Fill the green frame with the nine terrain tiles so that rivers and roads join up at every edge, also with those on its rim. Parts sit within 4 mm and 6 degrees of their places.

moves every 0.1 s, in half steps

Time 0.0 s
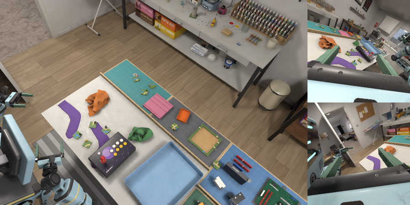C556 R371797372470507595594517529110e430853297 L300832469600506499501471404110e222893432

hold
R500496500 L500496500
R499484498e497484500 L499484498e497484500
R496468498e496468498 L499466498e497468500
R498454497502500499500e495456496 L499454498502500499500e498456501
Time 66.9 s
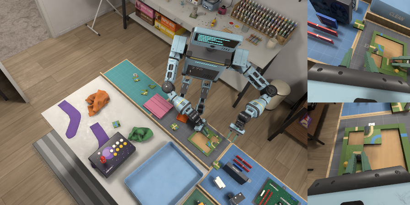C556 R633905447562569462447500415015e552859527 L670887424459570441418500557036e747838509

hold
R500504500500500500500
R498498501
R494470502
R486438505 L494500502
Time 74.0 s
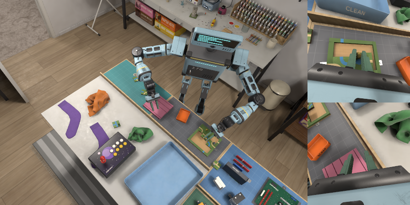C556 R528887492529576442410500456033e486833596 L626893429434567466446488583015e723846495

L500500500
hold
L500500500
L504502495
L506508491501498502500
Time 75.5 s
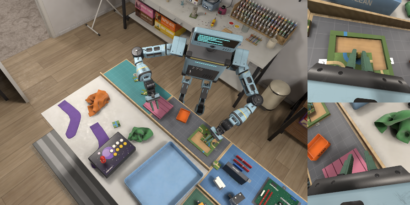C556 R528887492529576442410500456033e486833596 L628905428437568463445494583015e721850496

L497506502490500490500
L498502501493500493500
L498504501497500495500
hold
hold
hold
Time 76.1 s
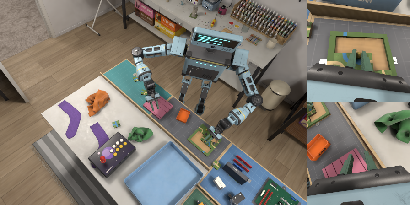C556 R528887492529576442410500456033e486833596 L628905428440569460444500583015e721850495

L501502502500500500512
hold
hold
hold
L501480502
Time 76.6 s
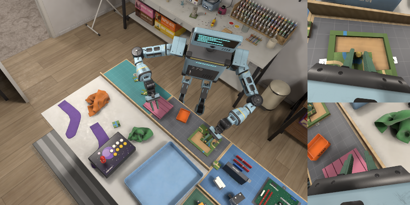C556 R528887492529576442410500456033e486833596 L628905429440569460444500583027e721850496

L507448503
L499432513500498500507
L480442527
L462454537500496500500
L457456540e489490491
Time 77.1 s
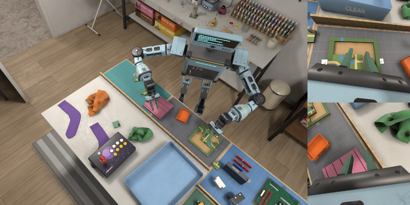C556 R528887492529576442410500456033e486833596 L626892433440569459444500583034e723846495

L466466532500496500500
L484482516
hold
hold
hold
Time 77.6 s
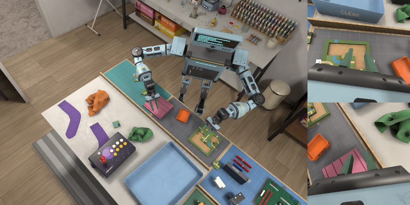C556 R528887492529576442410500456033e486833596 L620887438442569458441500581034e722845494

B499499498
B497495492
B494489483
B490484473
B487479465
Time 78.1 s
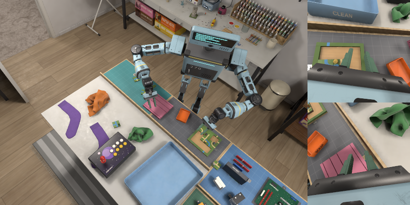C556 R520887500526576440408500460033e483833606 L610887442440569461445500584034e714845493

B484475458
B481471452
B479468446
B478466443
B477465441
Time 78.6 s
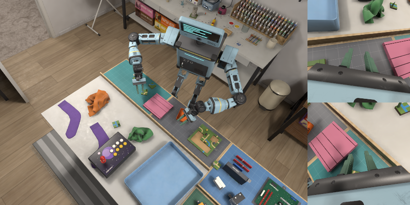C556 R492887537514576437402500478033e475833647 L570887463433569472462500592034e682845494

B476465440
B477466440
B478467442
R502500499 B479468446
B481471451
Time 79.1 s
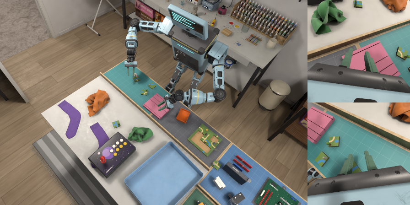C556 R470887586500576435400500499033e477833697 L529887497429569487483500598034e645845503

B484475457
B487479465
B490484473
B493489481
B497494490
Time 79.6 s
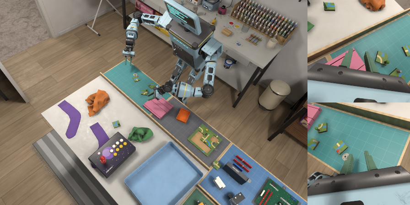C556 R462887614493576435401500511033e483833725 L511887519428569496494500600034e626845511

hold
hold
hold
hold
hold
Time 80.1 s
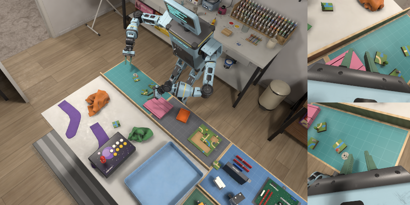C556 R461887616492576435401500512033e483833726 L509887520428569497495500600034e625845512

hold
hold
R471500476 L486506542500514500500
R443500455 L473512586500530500500
R431500444500502500500 L467516605500536500500
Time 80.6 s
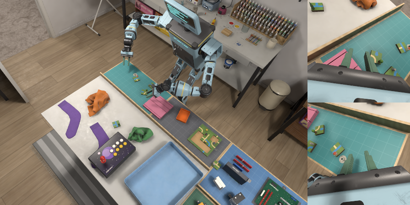C556 R455887612492576435401500512033e481836720 L507888529428569504506500600034e621846513

R431500444 L470514602500534500500
R433498444 L473512603500534500500e450504516
R438498451 L472514601500536500500e445500519
R461498469498502501500 L469514601500536500500e443504523
R485500489 L470514602500534500500e441508527
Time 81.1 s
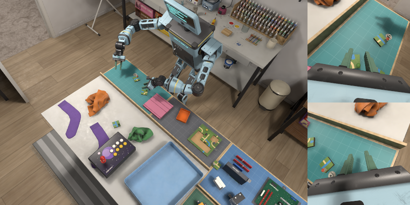C556 R439887599492576435401500513033e476842704 L498892557433569527538501593034e607848518

L473514603502534499500
L473510600500536500500
L473512600500536500500
L475514599500534500500
L477514588500530500500
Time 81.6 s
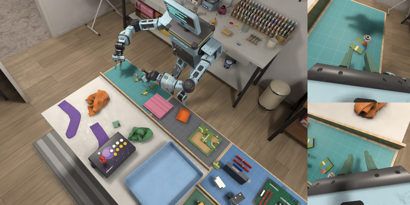C556 R439887599491575435401500514033e476842704 L490896584446570547565500576034e591851529

L481510570500524500500
L489504540500514500500
L496500515
L500500500
hold
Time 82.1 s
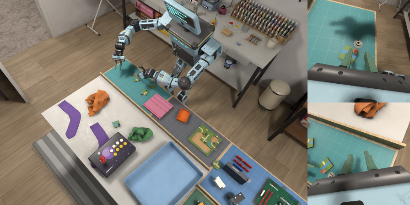C556 R439887599491575435401500514033e476842704 L488897594451570553574500567034e584852535

hold
hold
L485516506500502500500
L471530511502504499500
L475536513
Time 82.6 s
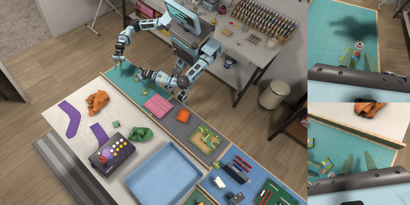C556 R439887599491575435401500514033e476842704 L484901595453569554575499566034e582854538

L485532510
L493526507
L496518505
L498510501
L498504501
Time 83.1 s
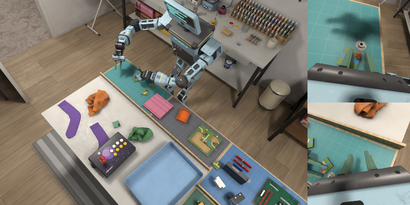C556 R439887599491575435401500514033e476842704 L482907597453569554575499566034e580856543

hold
L500500500500500500466
hold
hold
hold
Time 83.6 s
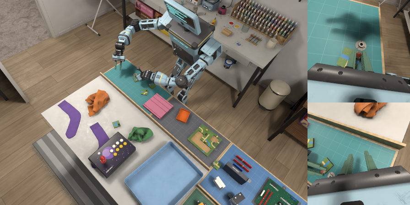C556 R439887599491575435401500514033e476842704 L482907597453569554575499566016e580856543

hold
hold
L500484500
L500466500
L500444500
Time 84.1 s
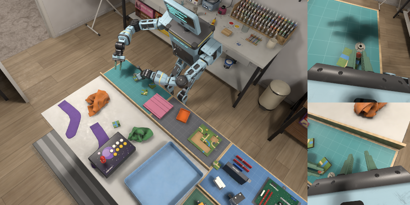C556 R439887599491575435401500514033e476842704 L482903597453569554575499566015e580855542

L503434493
L513440456498492501500
L522456418500484500500
L528466399500482500500
L528468399499482498500
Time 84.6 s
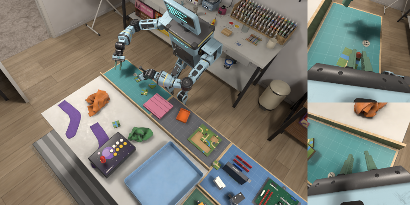C556 R439887598491575435401500514033e476842704 L487888580447570548567500574015e587848530

L528468399499480498500
L527466397499480498500e557470452
L530468398499480498500
L530470398499480498500
L533474398499478498500
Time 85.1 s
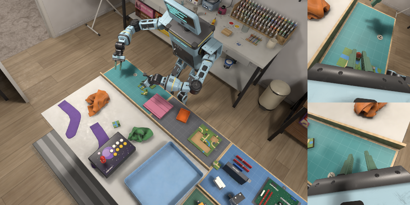C556 R439887599491575435401500514033e476842704 L495880555440571538553500585015e602841517

L536474398500476500500
L541482399499474498500
L546488399499472498500
L548492399499470498500
L554498400499468498500e568482481
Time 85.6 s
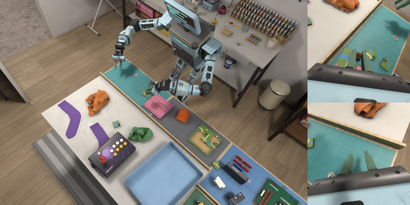C556 R439887599491575435401500514033e476842704 L508876525433572519528500596015e619837510

L555500402499466498500
L558500402499466498500
L561502403500466497500
L562500404500466497500
L563500406498466497500
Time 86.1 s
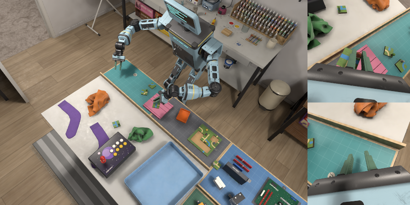C556 R439887599491575435401500514033e476842704 L524875499432573497496500600015e637834508

L567502408498466497500e555484498
L570502408500466497500e554486501
L571500410500466497500e551488503
L572500412499466498500e548490505
L576502414500466497500e546488506
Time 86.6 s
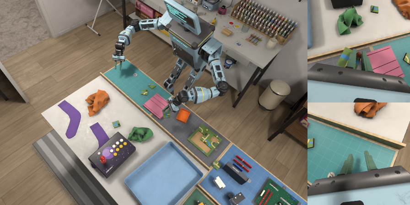C556 R439887599491575435401500514033e476842704 L544876475437574476465501594015e651830508

L577502415500466497500e542488507
L578504417500466497500
L582510422500468497500
L584512425500470497500
L587518429500472497500
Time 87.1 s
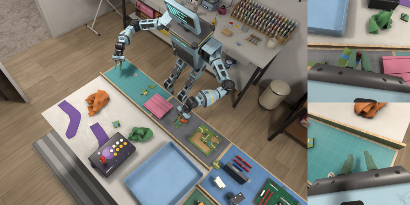C556 R439887599491575435401500514033e476842704 L566878453449576460439501580015e661828510

L587524433499474498500
L590528436499476498500
L591530442502478499500
L591532445502480499500
L591534445500480497500
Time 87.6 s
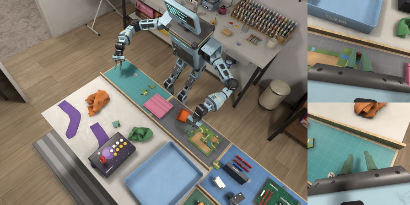C556 R439887599491575435401500514033e476842704 L590886437459577451424501565015e669828513

L591536445502478499500e517494507
L589534446500480500500
L583528451499482498500
L568524461500484497500
L538514478
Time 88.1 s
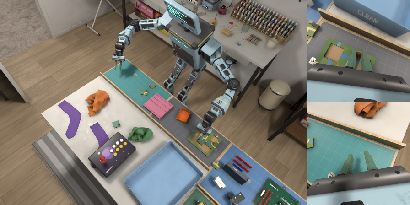C556 R439887599491575435401500514033e476842704 L612894425469577445414502552015e672828514

hold
L500500500
hold
R508502497500498500500 L500500500
R543506484500484500500 L500500497
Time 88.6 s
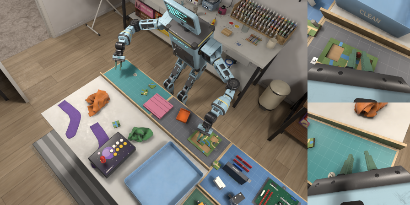C556 R441887598492575435401500512033e476842704 L612894425469577445414502552015e672829514

R580510470500472500500 L499504496
R598512465500466500500 L499524498
R602514464500464500500 L501544502
R602516464502462499500e499512474 L501548502
R600514465502464499500e498510470 L500538500501500502500
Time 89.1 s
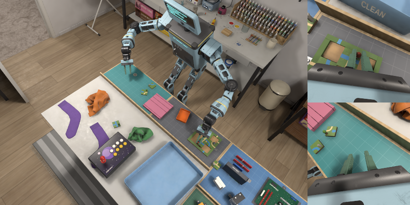C556 R467891589513576436402500479033e476846700 L612902424468577445414502552015e670831514

R600512465500464500500 L496522498
R600514465500464500500 L498508497
R600512465500464500500 L498500497498500501500
R600512465500464500500 L499500498495500503500
R600514468500464500500 L500502500490500507500
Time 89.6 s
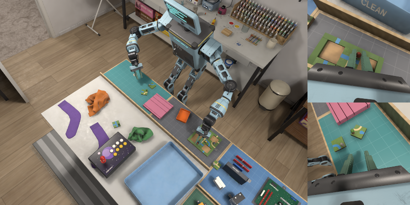C556 R494894580533576444414499449033e476851689 L612904424467576443414501552015e669833514

R597514468500466500500 L500504500490500510500
R588512472502468499500 L501504502491500511500
R571508476502474499500 L501504502493500507500
R540506487499486498500
R512502496 L498504501500500500500
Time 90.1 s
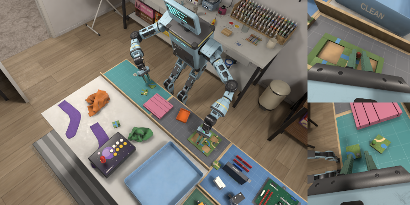C556 R511897574545575452427500431033e479856676 L612904424462569439414499552015e672833515

R500500500500500500500 L498504501500500500500
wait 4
R499500498
hold
R499500498
hold
hold
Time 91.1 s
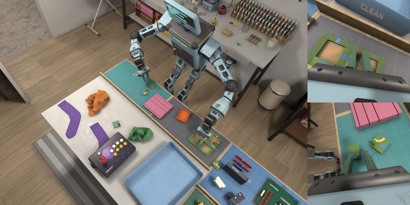C556 R511896574545576452427500431033e479856676 L612904424462569438414499552015e672833515

hold
L498504501502500499512
hold
hold
hold
R508512497500498500500 L501482502
